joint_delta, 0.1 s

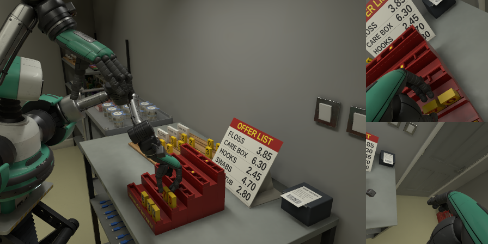R joints 138 44 -66 82 -93 115 -143, 455 -236 499, 0 0 -100, 100 0 0, 96, tips 15 -12 123, 21 106 124, 4 106 125, -13 107 122, -28 104 102. L joints 122 17 -109 91 85 -87 108, 541 26 117, -12 -9 -99, -79 -59 15, 25, tips 14 -25 124, 24 -64 126, 6 -65 125, -10 -42 58, -22 -41 52. Torso joints 214. Base. Camera 698 -833 660, -11 93 -34, 99 11 -1

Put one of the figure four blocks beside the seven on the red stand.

L513507514498511484487508t501502500i500493500m500496500r500501505l500501504 B500500500
